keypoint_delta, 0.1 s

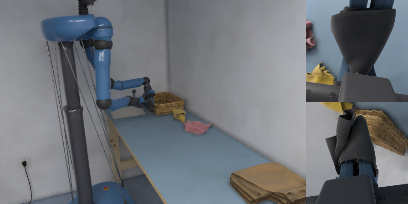R -78 607 2103, 60 32 73, -74 57 35, 13. L -41 640 2139, 20 80 -56, -77 49 42, 15. Base. Camera 788, -1 28 96, 100 5 0

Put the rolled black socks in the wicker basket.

R496496493501498499494503502 L500500500506496497495503503 B500500500
